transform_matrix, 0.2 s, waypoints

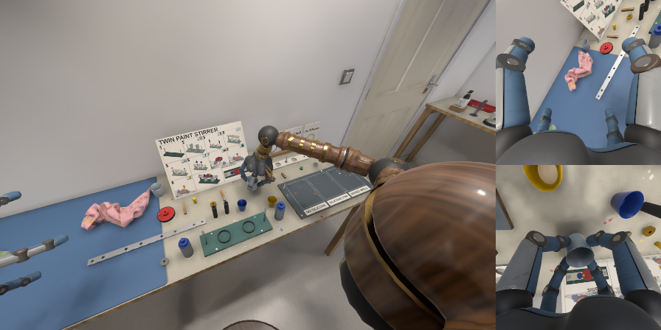R 652 -367 70, 13 15 -98, 72 66 20, 46, tips 0 -32 178, 34 0 179, -1 33 178, -31 -1 178. L 577 347 309, 66 -53 -54, -56 -82 12, 195, tips 0 110 179, 110 0 179, 0 -110 179, -110 0 179. Base. Camera 108 -40 773, 64 -35 -68, -48 -88 0
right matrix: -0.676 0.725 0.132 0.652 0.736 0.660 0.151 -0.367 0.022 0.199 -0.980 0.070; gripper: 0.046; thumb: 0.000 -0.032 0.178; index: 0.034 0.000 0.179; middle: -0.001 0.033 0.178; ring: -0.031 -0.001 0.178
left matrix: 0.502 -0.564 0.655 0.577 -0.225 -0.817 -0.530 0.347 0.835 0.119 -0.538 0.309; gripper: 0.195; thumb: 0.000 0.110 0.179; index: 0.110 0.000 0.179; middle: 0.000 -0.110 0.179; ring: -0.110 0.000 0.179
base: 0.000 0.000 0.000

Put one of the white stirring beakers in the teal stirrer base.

right matrix: -0.660 0.721 0.210 0.633 0.744 0.665 0.057 -0.356 -0.099 0.194 -0.976 0.105; gripper: 0.031; thumb: 0.000 -0.026 0.176; index: 0.023 0.000 0.174; middle: 0.000 0.023 0.174; ring: -0.023 0.000 0.174
left matrix: 0.502 -0.564 0.656 0.576 -0.225 -0.817 -0.530 0.348 0.835 0.119 -0.537 0.310
